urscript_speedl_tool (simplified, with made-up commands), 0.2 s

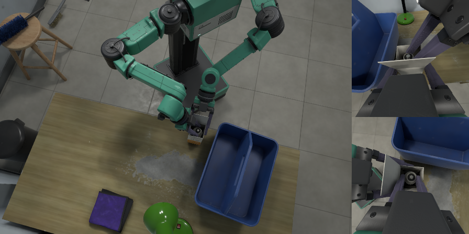R 84 994 248, 47 87 -12, -26 0 -97, 30. L 88 1011 252, -20 61 -76, -97 0 25, 61. Camera 1130, 0 96 29, 100 0 0

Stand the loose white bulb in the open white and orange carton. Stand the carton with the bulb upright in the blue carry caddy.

right: speedl(in_tool([0.014, 0.001, -0.031, 0.00, 0.00, 0.00]), a=5)
right: rq_move(130)
left: speedl(in_tool([0.000, 0.000, 0.000, 0.00, 0.00, 0.00]), a=5)
left: rq_move(67)
